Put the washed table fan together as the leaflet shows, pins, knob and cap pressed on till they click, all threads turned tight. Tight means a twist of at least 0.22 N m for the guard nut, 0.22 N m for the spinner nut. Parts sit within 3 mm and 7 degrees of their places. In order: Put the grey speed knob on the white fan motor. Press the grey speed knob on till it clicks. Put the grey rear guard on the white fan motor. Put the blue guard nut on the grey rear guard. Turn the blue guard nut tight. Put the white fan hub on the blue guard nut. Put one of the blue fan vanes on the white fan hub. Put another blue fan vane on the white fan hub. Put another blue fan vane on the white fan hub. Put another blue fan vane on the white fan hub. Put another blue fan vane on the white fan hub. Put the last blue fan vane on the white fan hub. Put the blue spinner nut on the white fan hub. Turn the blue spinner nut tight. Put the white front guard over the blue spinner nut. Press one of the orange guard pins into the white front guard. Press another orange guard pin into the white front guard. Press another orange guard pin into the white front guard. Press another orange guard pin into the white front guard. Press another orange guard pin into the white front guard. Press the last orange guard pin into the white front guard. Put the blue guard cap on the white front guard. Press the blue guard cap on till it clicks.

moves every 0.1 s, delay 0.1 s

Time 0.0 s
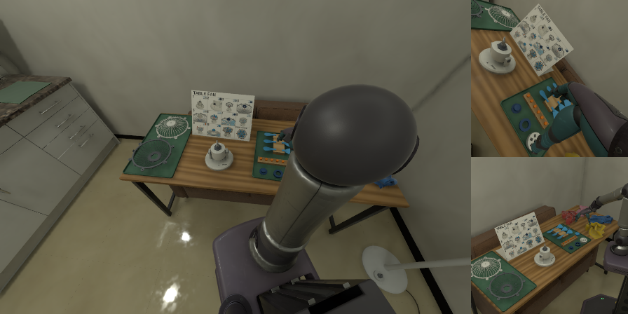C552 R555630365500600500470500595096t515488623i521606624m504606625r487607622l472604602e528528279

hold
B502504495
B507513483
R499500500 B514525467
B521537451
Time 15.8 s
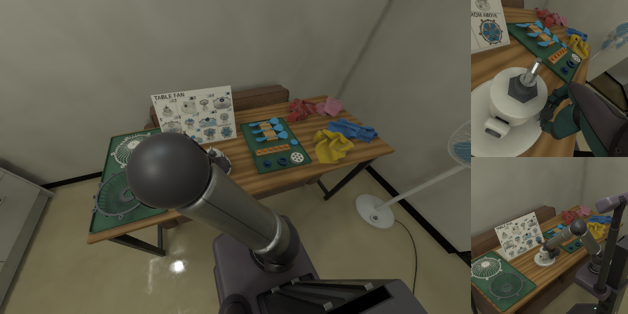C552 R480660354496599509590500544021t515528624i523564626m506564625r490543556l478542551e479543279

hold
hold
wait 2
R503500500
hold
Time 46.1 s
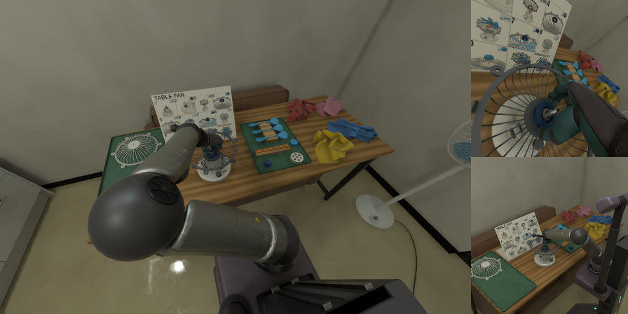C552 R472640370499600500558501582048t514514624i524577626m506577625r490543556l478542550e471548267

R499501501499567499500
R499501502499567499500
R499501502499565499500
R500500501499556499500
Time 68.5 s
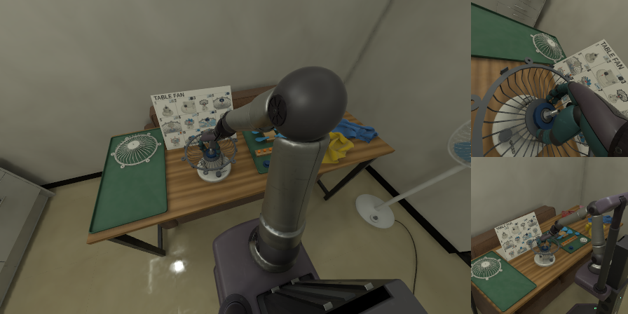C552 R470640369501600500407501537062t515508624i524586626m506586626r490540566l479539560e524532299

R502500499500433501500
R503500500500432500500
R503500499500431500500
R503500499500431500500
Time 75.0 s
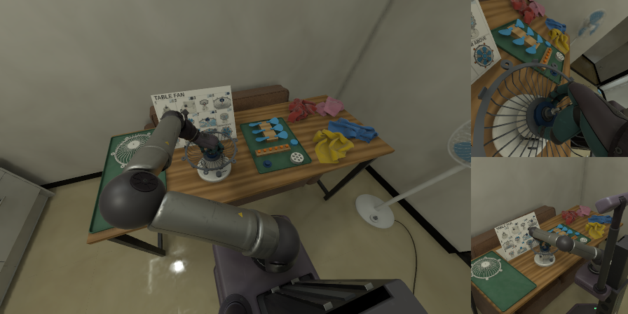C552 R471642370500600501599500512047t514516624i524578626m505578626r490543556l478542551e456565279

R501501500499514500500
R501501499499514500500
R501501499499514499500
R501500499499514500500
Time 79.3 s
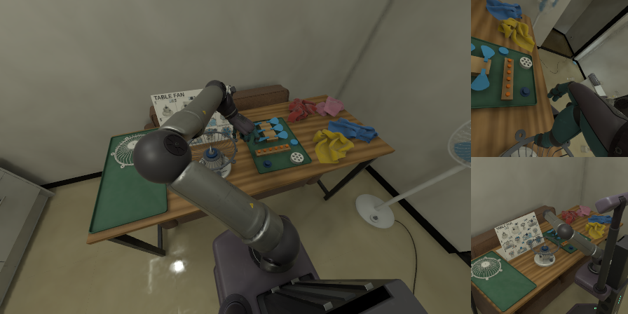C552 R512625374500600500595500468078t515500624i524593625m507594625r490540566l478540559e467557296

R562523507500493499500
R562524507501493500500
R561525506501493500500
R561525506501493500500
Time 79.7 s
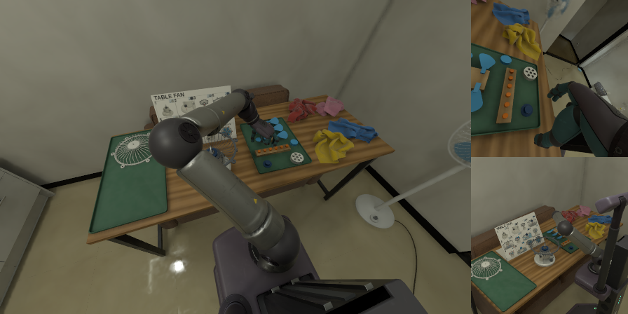C552 R534633377500600499597500476078t515500624i524593625m507594625r490540566l478540559e472556304

R560526506500493500500
R560527507500493500500
R560528507501493500500
R560528507501494500500
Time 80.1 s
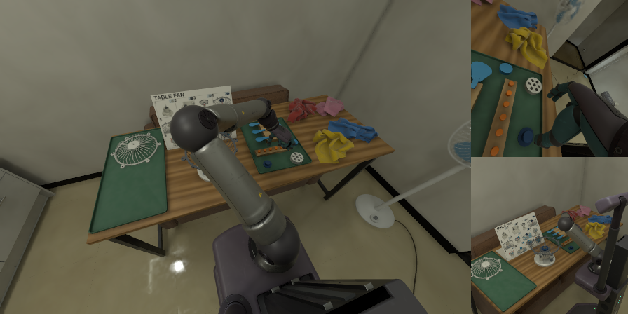C552 R555642379499600499599500484078t515500624i524593625m507594625r490540566l478540559e479557315

R559528506501495500500
R556528506501495499500
R548524505501496499500
R538519504
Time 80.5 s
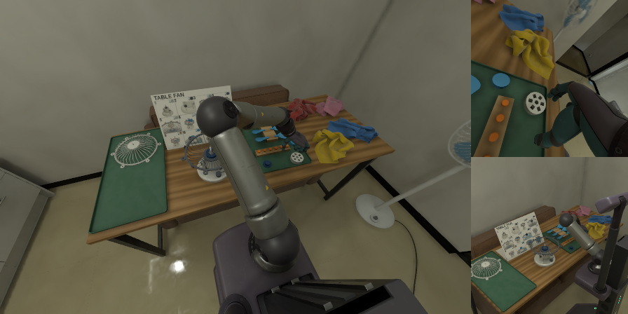C552 R575652382500600499600500491078t515500624i524593625m507594625r490540566l478540559e490560328

R523512502500499500500
R511506500500499500500
hold
hold
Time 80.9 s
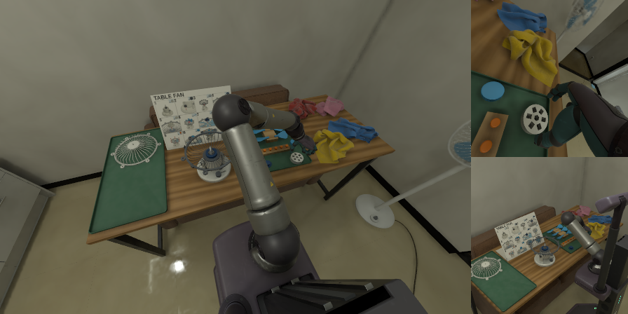C552 R585658383500600499600500494078t515500624i524593625m507594625r490540566l478540559e497562334

hold
R498508500
R497517500
R497525500501500500500
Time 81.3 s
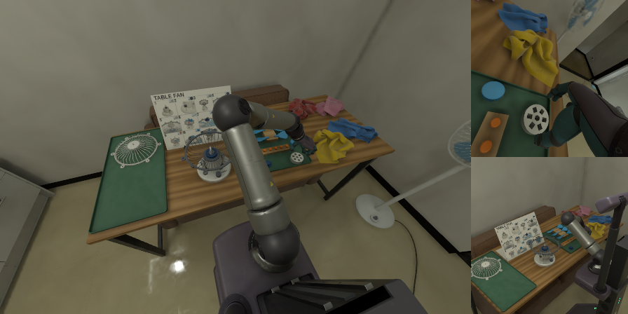C552 R585659383500600500600500494078t515500624i524593625m507594625r490540566l478540559e497562334

R499526500
R500523499
R500518499
R500511499
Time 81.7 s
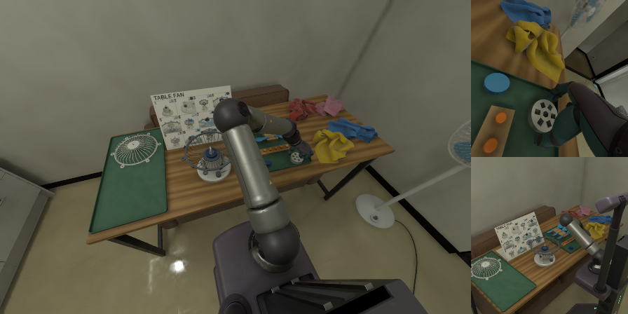C552 R584668383500600500600500494078t515500624i524593625m507594625r490540566l478540559e497567338

hold
hold
hold
Rt500506500i500495500m500495500
hold
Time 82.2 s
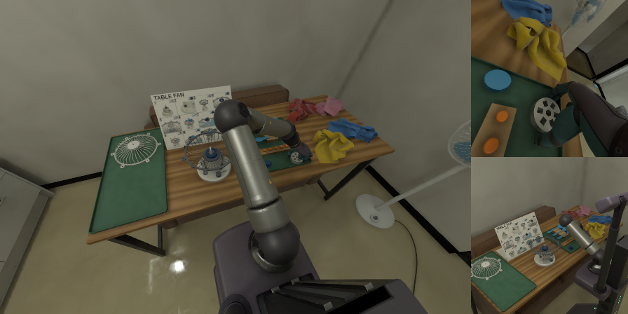C552 R584670383500600500600500494078t515500624i524593625m507593625r490540566l478540559e497569339

Rt500506500i500495500m500495500
Rt500506500i500495500m500495500
Rt500505500i500495500m500495500
Rt500505500i500495500m500495500
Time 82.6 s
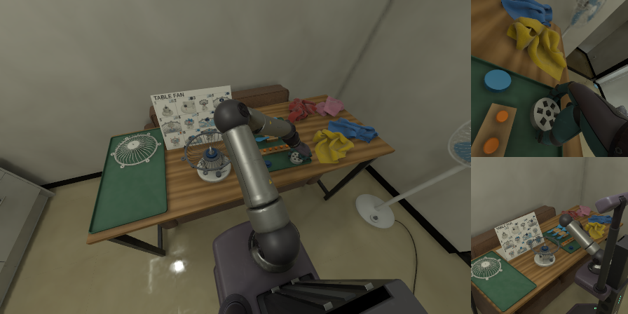C552 R584670383500600500600500494064t515507624i524586625m507586626r490540566l478540559e497569339

Rt500503500i500499500m500499500
Rt500507500i500498500m500498499r500500499l501500499
Rt500512500i500496500m500496499r500500497l501500497
Rt501513500i500494500m500495499
Rt501513500i499493500m500494500r500500497
Rr500500497l500500498
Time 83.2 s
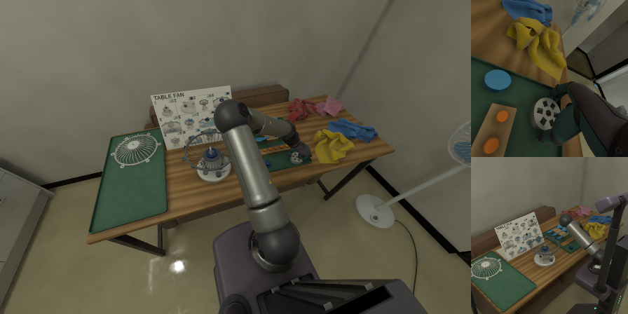C552 R584670383500600500600500494062t515509624i524586625m507586625r490540563l479540557e497569339

R500498499t501512499l500500498
R499489499500499500500r500500497l500501498
R496477498500496500500
R486463497500486500500r500500497l500501498
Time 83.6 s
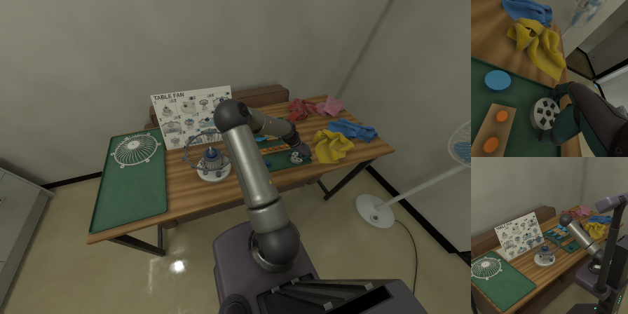C552 R584668383500600500600500495062t515509624i524586625m507586626r491540560l479540554e497568338

R475455496500475500500
R462453494500463500500
R453455493500455500500r499501498l500501498
R446459492500451500500
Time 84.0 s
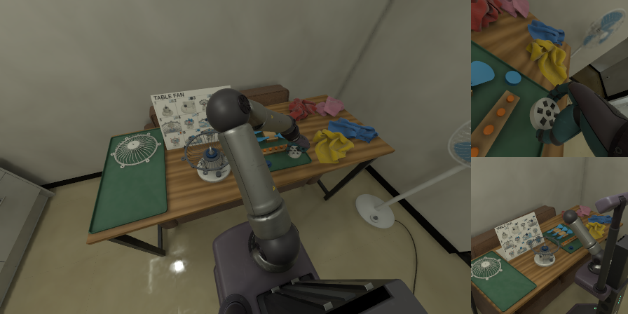C552 R574653382500600500596500527062t515509624i524586625m507586626r491540558l478541553e496554325

R442462492500451500500
R440466492500453500500r500502499
R438469492500456500500
R438472492500459500500
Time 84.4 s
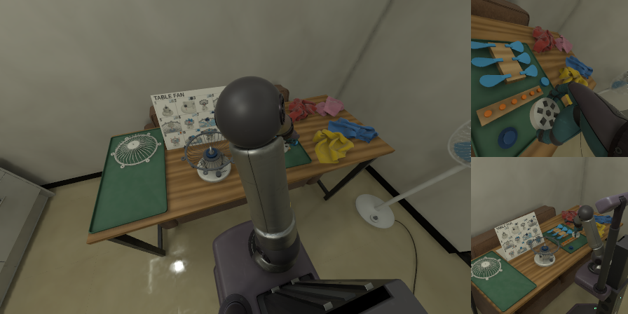C552 R554640380500600500565500576062t515509624i524586625m507586626r490542556l478542551e505535298

R437473491500462500500
R436475491500466500500
R435476491500469501500
R434479491500473501500
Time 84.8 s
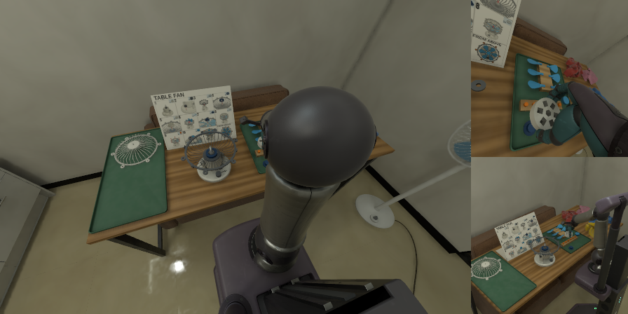C552 R531631377501600501525499597062t515509624i524586625m507586626r490543556l478542551e519528279

R434481491500476501500
R433484490500480500500
R433485491500483500500
R432489490499486501500
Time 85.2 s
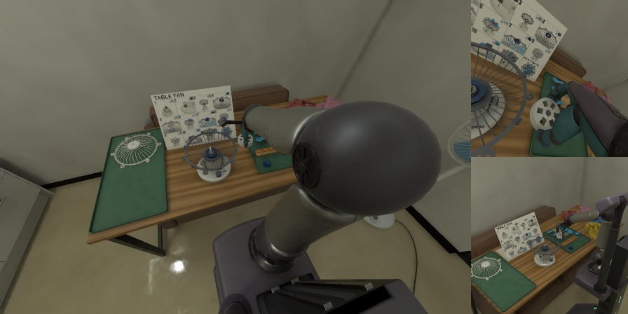C552 R508624374501600501496499600062t515509624i524586625m507586626r490543556l478542551e526528272

R432492491499489501500
R433498491500492501500
R437503491500495500500
R448509493500497501500
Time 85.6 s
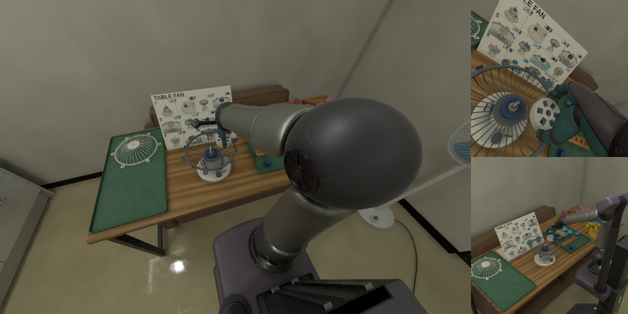C552 R484622371501600500483500599062t515509624i524586625m507586626r490543556l478542551e524528273

R462511495
R479509496
R492504498
hold
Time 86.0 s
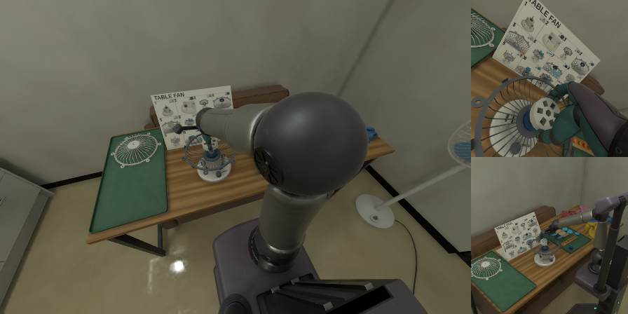C552 R471626369500600500482500598062t515509624i524586625m507586626r490543556l478542551e517528277

hold
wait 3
R502499500
hold
hold
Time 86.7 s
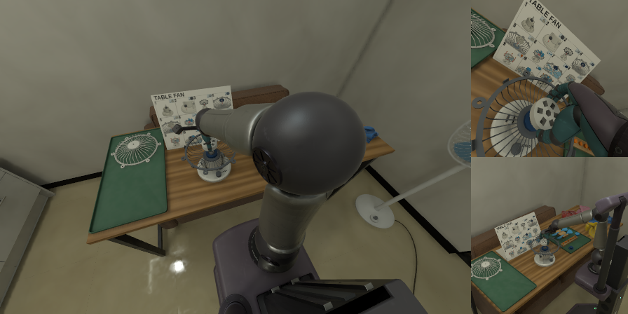C552 R471626369500600500482500598062t515509624i524586625m507586626r490543556l478542551e517528277

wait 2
R503501499
R503503499
R503505499
R502505499
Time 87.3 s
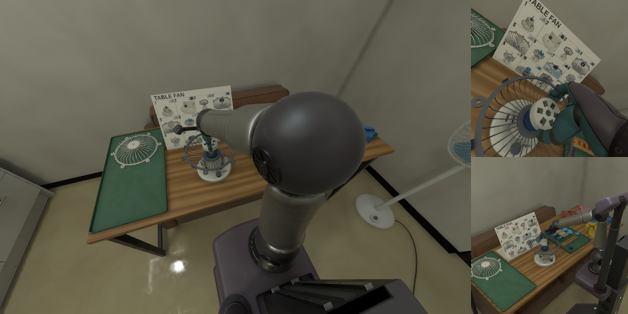C552 R471627370500600500482500598062t515509624i524586625m507586626r490543556l478542551e517528277

R502506499
R502506499
R502506499
R501506499
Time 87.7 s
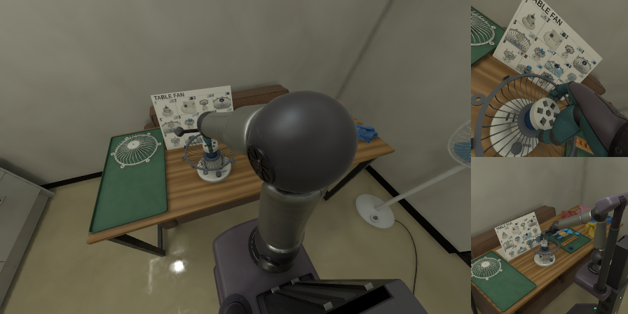C552 R471629369500600500482500598062t515509624i524586625m507586626r490543556l478542551e515529278

R501506500
R501506500
R501506500
R501507499
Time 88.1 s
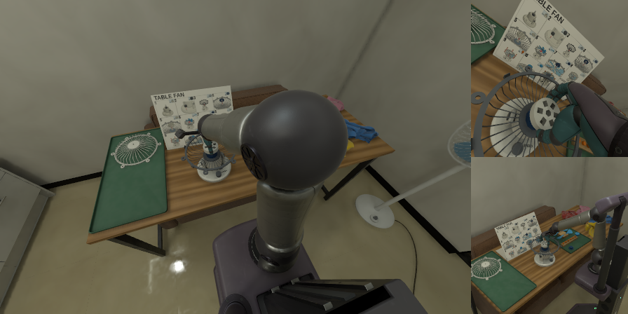C552 R471631369500600500482500598062t515509624i524586625m507586626r490543556l478542551e514529279

R501507499
R501507499
R501506500
R502506499
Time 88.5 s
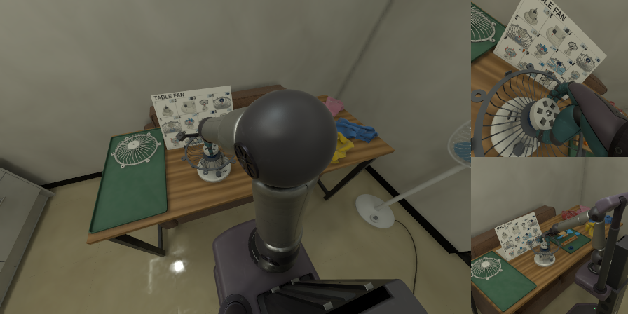C552 R471634369500600500482500598062t515509624i523586625m507585626r490543556l478542551e512529279

R502506500
R502505500
R501503500
hold
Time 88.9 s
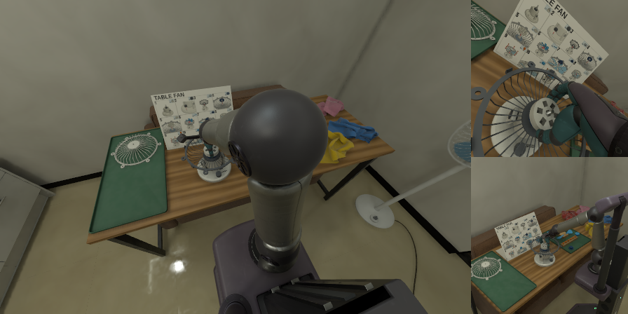C552 R471636369500600500482500598062t516509624i523585625m507585626r490543556l478542551e511530281

hold
Rt499510500i500495500m500496499
Rt500503500i500498500m500499500
R501499499t500499500i500501500m500501500
R502498499t500497500i500503500m500503500
R502492499t500495500i500505500m500505500
R501486500t500493500i500507500m500507500r500500503l501498502
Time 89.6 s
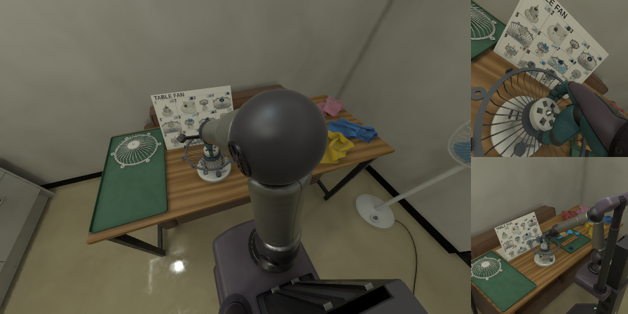C552 R472636369500600500482500598066t515506624i524588625m507588625r490543556l478542551e511530280

R501477500t500495500i500504500m500504500r500499504l500499503
R501473499t500498500r500498507l501498506
R501472499r500499504l500500504
R501476499r500500504l500500502
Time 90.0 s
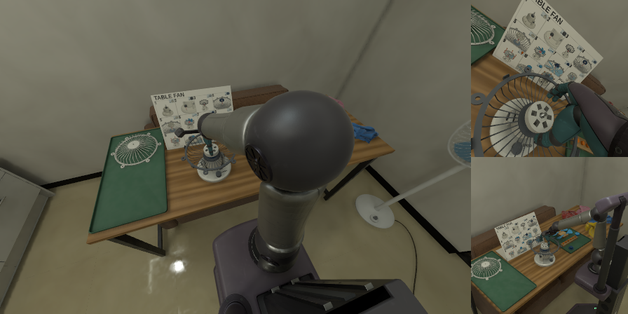C552 R472628369500600500482500598077t515501624i524593625m507592626r490541561l479540556e515529278

R501484499r500500502l500500502
Rr500500502
Rr500500502
Rr500500502l500500501
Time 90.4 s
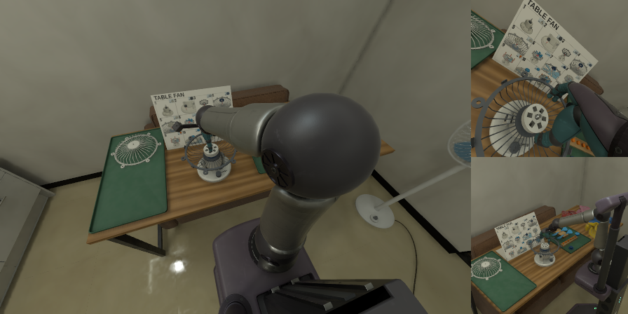C552 R471623369500600500482500598076t515501624i524593625m507592626r490541566l478540559e519528276

Rr500499501
Rr500499501
Rt500499500i499502500m499494499
Rt500495500i496506500m498477491
Rt500490499i494510499m499456470l501499501
Rt500489499i493510498m500460455
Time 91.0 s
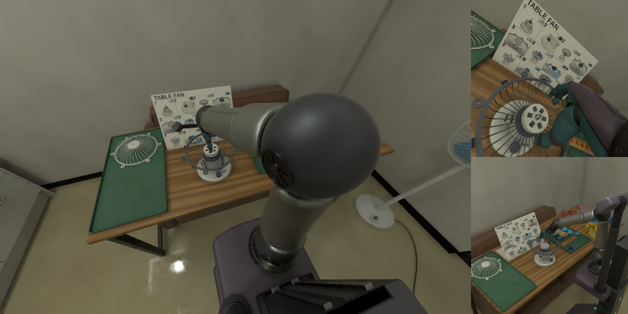C552 R471623369500600500482500598072t515496624i520599625m504567615r490540566l478540559e519528276

Rt500492499
R501499500
Ri499501500m500498493
Rm500499495
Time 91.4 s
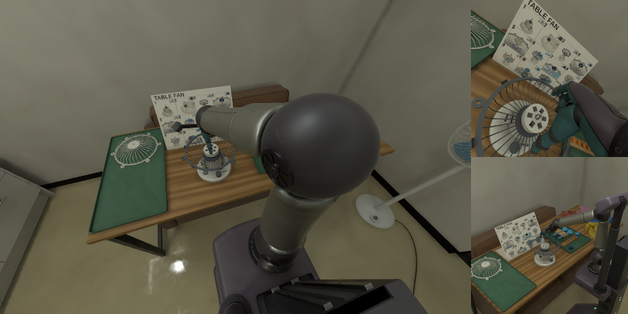C552 R471623369500600500482500598071t515488623i516605624m506544579r490540566l479539560e519528276

hold
B500501500
B504509499
B510522498
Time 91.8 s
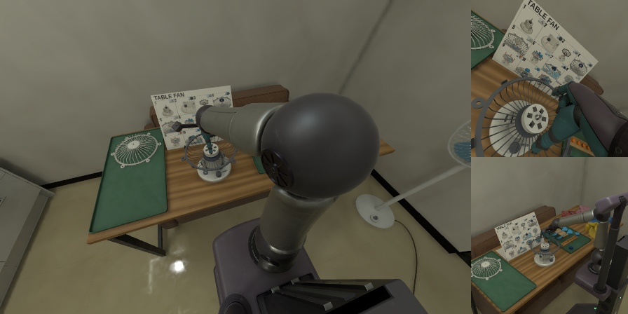C552 R471623369500600500482500598071t515488623i515605624m506543574r490540566l479539560e519528276

B516536497
B519545497
B519546497
B516538497
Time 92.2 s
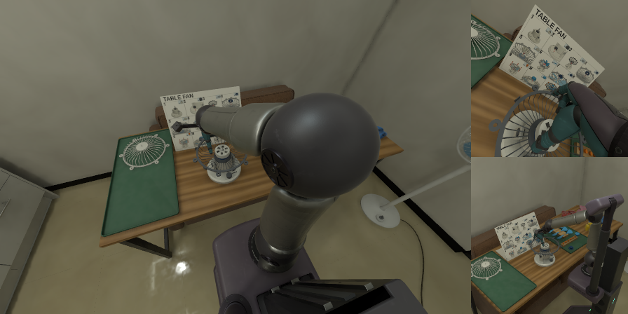C552 R471623369500600500482500598071t515488623i515605624m506543574r490540566l479539560e522528276

B511524498
hold
hold
R503499499
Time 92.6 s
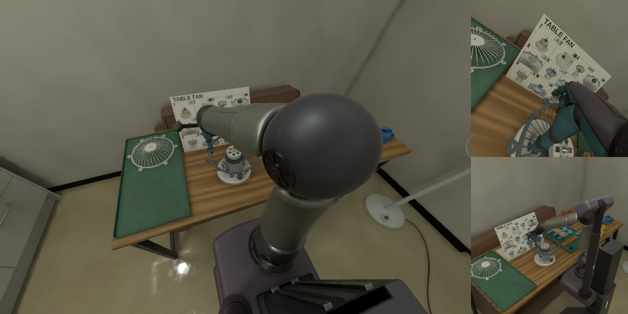C552 R472623369500600500482500598071t515488623i515605624m506543574r490540566l479539560e520528276

hold
hold
hold
hold
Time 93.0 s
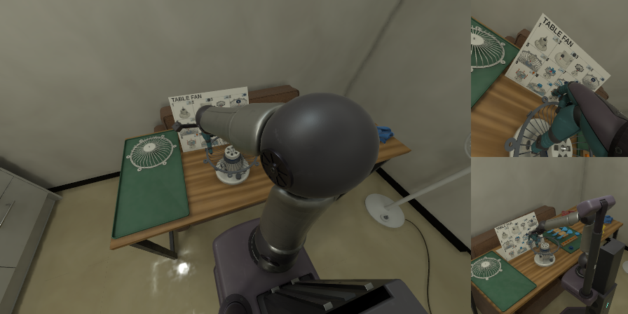C552 R471623369500600500482500598071t515488623i515605624m506543574r490540566l479539560e519528276

hold
R512494504t500508501i500493501
R524489510t500511501i500489501
R540488518501499500500t500513501i500487501
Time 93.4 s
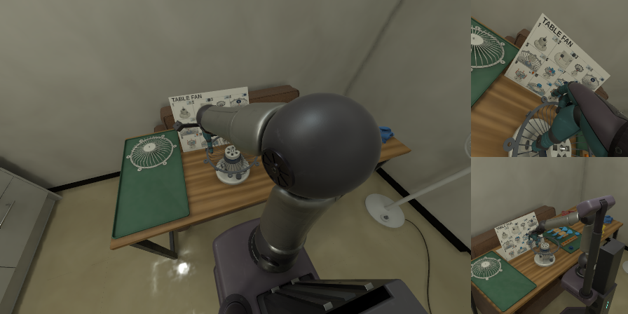C552 R473623370500600500481500598064t515492624i515601625m506543574r490540566l479539560e519528276

R550492522t500511497i500487492
R557498525502499501500t500511491i500486486
R559502526502499501500t501513483i501488484
R559505527i501490489
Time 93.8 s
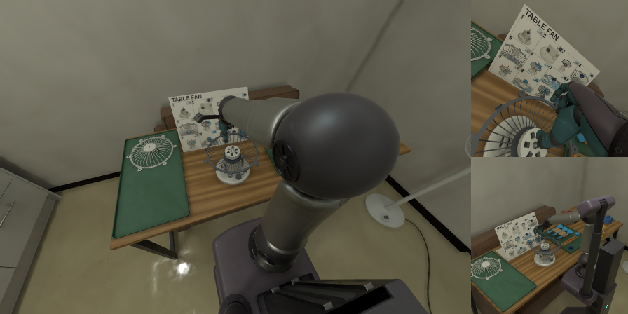C552 R490620378499600501480498598039t516509619i515581615m506543574r490540566l479539560e522528276

R559507527502498500500t500511490i501490495
R558510526t500511496i501490499
R558512526502498500500t501510499i501495500
R557513526t501509499i500495500
